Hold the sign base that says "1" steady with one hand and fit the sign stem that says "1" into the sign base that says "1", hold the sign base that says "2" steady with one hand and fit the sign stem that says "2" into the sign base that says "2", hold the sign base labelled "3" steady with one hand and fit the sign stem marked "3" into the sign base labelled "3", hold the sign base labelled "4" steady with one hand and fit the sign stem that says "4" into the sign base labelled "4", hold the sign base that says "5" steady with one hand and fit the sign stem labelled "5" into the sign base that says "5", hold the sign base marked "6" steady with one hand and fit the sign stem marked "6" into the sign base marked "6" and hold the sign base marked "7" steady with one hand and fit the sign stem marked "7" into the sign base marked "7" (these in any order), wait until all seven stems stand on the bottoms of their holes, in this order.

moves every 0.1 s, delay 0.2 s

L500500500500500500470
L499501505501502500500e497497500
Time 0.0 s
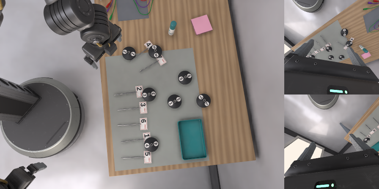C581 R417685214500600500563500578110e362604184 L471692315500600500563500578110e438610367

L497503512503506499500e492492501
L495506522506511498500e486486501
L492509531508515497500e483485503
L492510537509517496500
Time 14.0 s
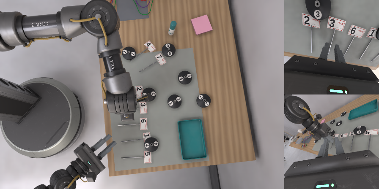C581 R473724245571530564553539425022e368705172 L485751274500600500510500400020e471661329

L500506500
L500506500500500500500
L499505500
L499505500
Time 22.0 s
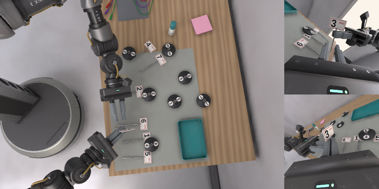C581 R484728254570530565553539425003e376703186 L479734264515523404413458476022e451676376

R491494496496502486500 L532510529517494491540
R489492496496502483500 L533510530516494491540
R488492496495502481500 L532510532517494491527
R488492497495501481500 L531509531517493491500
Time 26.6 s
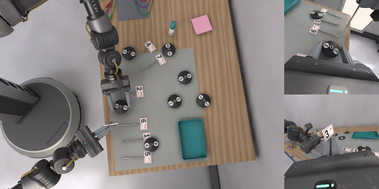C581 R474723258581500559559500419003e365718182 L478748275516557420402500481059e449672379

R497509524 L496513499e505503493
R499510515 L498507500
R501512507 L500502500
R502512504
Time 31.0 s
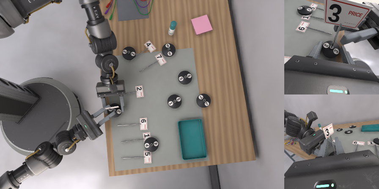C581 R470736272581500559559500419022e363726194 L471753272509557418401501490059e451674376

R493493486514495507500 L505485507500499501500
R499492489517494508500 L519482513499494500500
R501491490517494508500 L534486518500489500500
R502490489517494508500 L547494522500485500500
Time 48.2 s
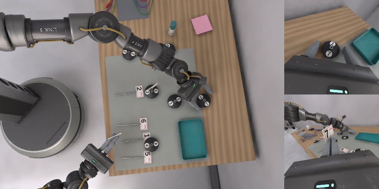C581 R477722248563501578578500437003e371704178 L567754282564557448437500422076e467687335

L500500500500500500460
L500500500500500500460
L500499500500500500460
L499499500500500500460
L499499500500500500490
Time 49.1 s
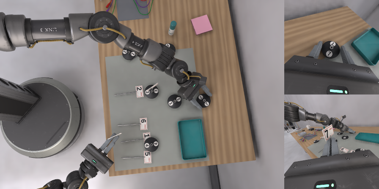C581 R477722248563501577577500437003e371704178 L567754282564557448437500422059e467687335

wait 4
L499499500
hold
hold
hold
L497487499
L493476496500501500500
L482466486500504500500e500470523
L469466476500508500500
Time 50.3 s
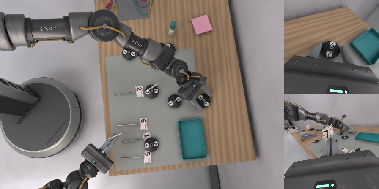C581 R477722248563501577577500437003e371704178 L567753282564557448437500422059e468686336

L461466468500511500500
L458469467500511500500
L457469466499511500500
L457470467499511500500
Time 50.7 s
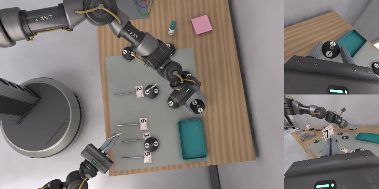C581 R477722248563500578578500437003e371704178 L555739273558558442429500429059e467675345

L455471469500512500500
L451474471500513500500
L446481476500514500500
L442488481500514500500
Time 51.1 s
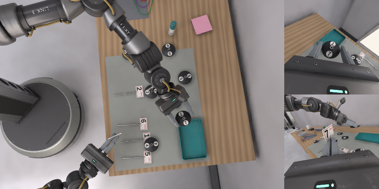C581 R477722248563500578578500437003e371704178 L538728260549557435420500440059e466669351

L440498491500514500500
L440506500500514501500e490500522
L442515509500514501500e488503524
L445521514499514501500e487505524
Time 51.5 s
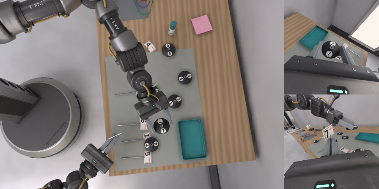C581 R477722248563500578578500437003e371704178 L516725254537557427411501455059e463667358

L448527519499513500500e486507524
R500500502 L451529522499511500500
R498501510 L452530523500511500500
R495502522 L453530523500511500500
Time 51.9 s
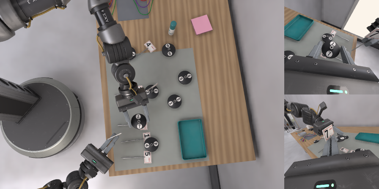C581 R477722248563501577577500437003e371704178 L495733260523557421404500472059e458668367

R492505535 L456530522500511500500
R490507544 L460529521500509501500
R490507546 L473526514500506500500
R491507541500500499500 L485524508500503500500
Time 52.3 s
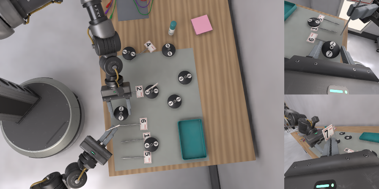C581 R475723255563501577577500437003e372706180 L479744267513557419401500484059e452671375

R494508530 L495516501
R498511519 L499509500
R500512510
R501512506
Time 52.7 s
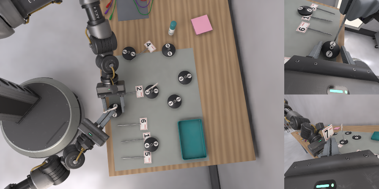C581 R472727272563500578578500437003e373710188 L472753271509557419401500490059e452674376

R501508502
hold
hold
hold
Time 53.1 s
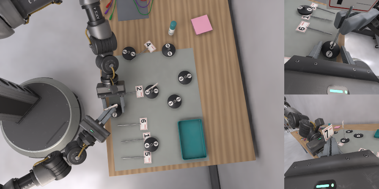C581 R472731275563500578578500437003e373712193 L472754271509557419401500489059e452674375

R500500500
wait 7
R500501500
R500503500
R500504500
R500505500
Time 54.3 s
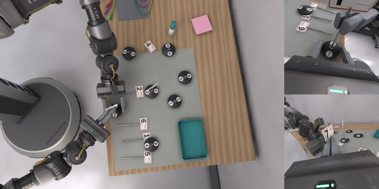C581 R472731274563500578578500437003e373712193 L472754271509557419401500489059e452674375

R500505499
R499506500
R499507500
R500506500
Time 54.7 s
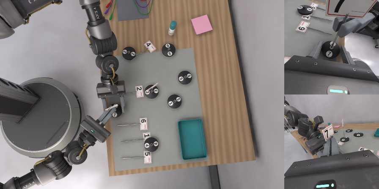C581 R473732274563500578578500437003e373713194 L472754271509557419401500489059e452674375

R500505500
R500505500
R500505500
R500504500
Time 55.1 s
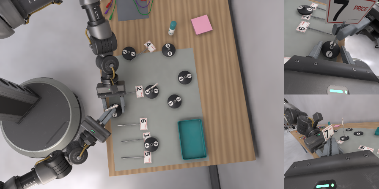C581 R472735274563500578578500437003e373714195 L472754271509557419401500489059e452674375

hold
hold
R500500500
hold
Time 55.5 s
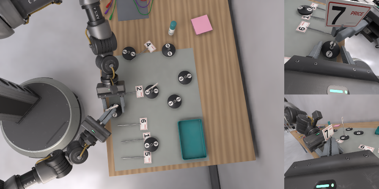C581 R472736274563500578578499437003e372715196 L472754271509558419401501489059e452674375

hold
hold
R500500500500500500519
hold
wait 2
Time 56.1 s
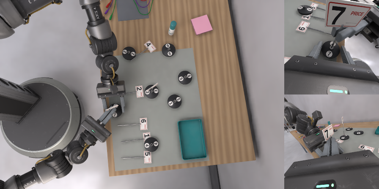C581 R472736275563500578578500437003e372715196 L472754271509558419401500489059e452674375

R499500499
R494500492
R487501484
R483499475501500502500
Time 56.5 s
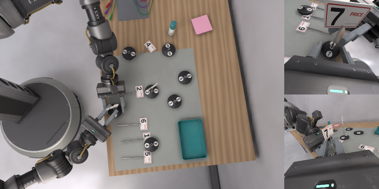C581 R472736275563500578578500437022e372715196 L472754271509557419401500489059e452674375

R483496472503499505500
R489492475506499510500 L501491500
R495492482508499514500 L505480501
R500490487509498516500 L518470495499496500500
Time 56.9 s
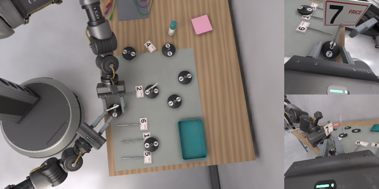C581 R468736268563501577577501437022e368715185 L472754271509558419401500489059e452674375

R502489487509498516500 L532467487499492500500
R503489487510498517500 L542467478500490500500
R504490486510499517500 L547468474500490500500
R504489487509499517500 L547469474500489500500
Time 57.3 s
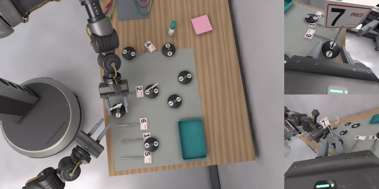C581 R466732260561504579576525440022e367713179 L478745270513557419401500485059e451671377

R503488488509499517500 L547468476500489500500
R503489488509498517500 L548470479500488500500e516491475
R503489487509499516500 L552474482500488499500e516490473
R503489487509499516500 L556480487500487499500
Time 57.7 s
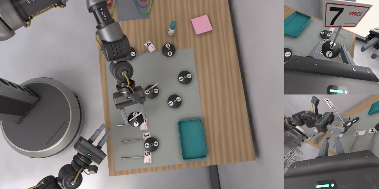C581 R468729256559508581569547445022e368709176 L494734261522557421404499473059e457670369

R503490488509499516500 L559487493500486500500
R503490490508499513500 L560496503500485500500
R502492494505499509500 L558505512500486500500
R501496497503499505500 L555515521500486499500
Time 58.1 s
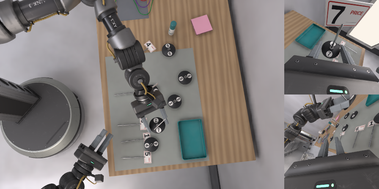C581 R469724250555511583555570454022e369705175 L518724255536557427411499455059e463667358

R500498499 L551521526500487499500
L547527530500488499500
L544529532500489500500
L543530534500489500500
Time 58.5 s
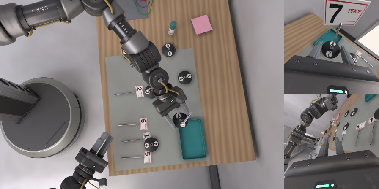C581 R470722248553511584549577459022e370704175 L540729261549557435420499440059e466670352

L542530533501489499500
L538530532501489499500
L534529528501490499500
L523527521500493500500
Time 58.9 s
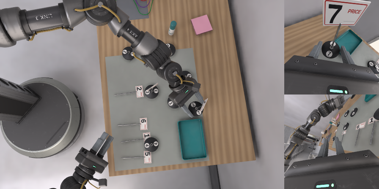C581 R470722248553511584549577459022e370703174 L557740273558557442430499429059e467676345

L512525511
L503519505
L500511501
L499504501
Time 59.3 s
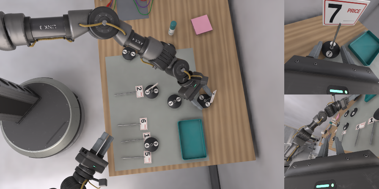C581 R470722248553511584549577459022e370703174 L567751282563558448437499422059e468685337

L499500500500500499500
hold
hold
L500500500500500500517
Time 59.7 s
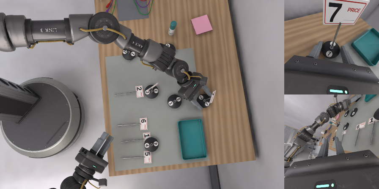C581 R470722248553511584549577459022e370703175 L567754282563558448437499422059e468687335

hold
hold
hold
L499499500
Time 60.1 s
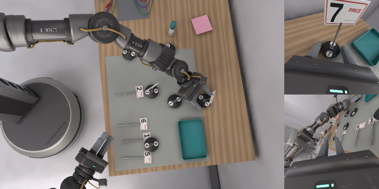C581 R470722248553511584549577459022e370703175 L567754282564557449437500422072e467687335

L496492503
L492482508
L484476521501498503500e497472538
L476479534502495506500e492469547
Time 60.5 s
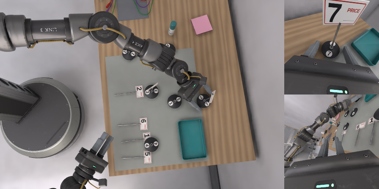C581 R470722248553511584549577459022e370703175 L567753282564557448437500422076e467686336

L471484545502493509500
L469490549503492511500
L469493551503491512500
L468495552503491512500
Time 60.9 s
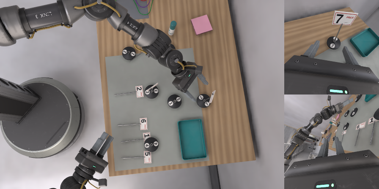C581 R470722248553511584549577459022e370704175 L560746291563561452441498419076e464676353

L467495552503491513500
L466494551504491513500
L464494547504490514500
L460496542504489515500
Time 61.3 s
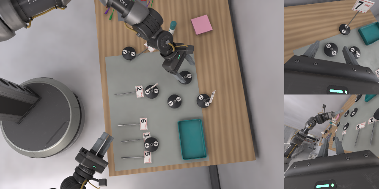C581 R470722248553511584549577459022e370704174 L548743311558572462451493413076e456669370

L457497530504488516500
L454498519505487516500
L453499503505487516500
L453501490505488516500
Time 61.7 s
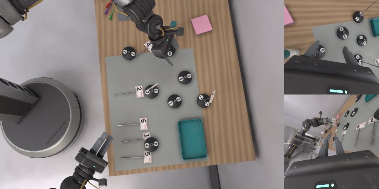C581 R470722248553511584549577459022e370704175 L531741329547584474468489406076e449666380

L454503476505488516500
Re500500500 L455505467505489515460e520495475
L457505459504489514460
L459504455504490513460
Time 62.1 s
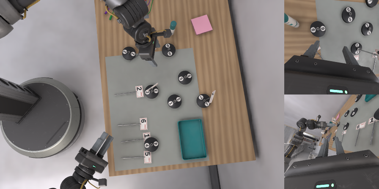C581 R470722248553511584549577459022e370704175 L515741328534593485484490402076e449665379

L461505453504490513460
Re500500500 L461506452504491513471e526490454
L462506453503491513500e523482452
L464504456503491512500e520477451
